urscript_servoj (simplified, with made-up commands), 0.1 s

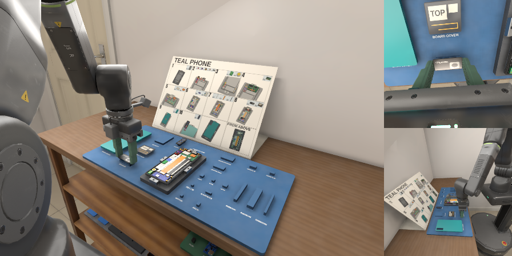R joints -37 48 103 1 30 42, 433 204 32, 0 0 -100, -10 -100 0, 51. Torso joints 487. Camera 44 -223 384, 80 43 -43, 48 -88 1
servoj([-0.6506, 0.8313, 1.7926, 0.0099, 0.5158, 0.7410])
rq_move(137)
set_torso([0.487])

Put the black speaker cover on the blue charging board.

servoj([-0.6331, 0.8038, 1.8099, 0.0095, 0.5264, 0.7238])
rq_move(148)
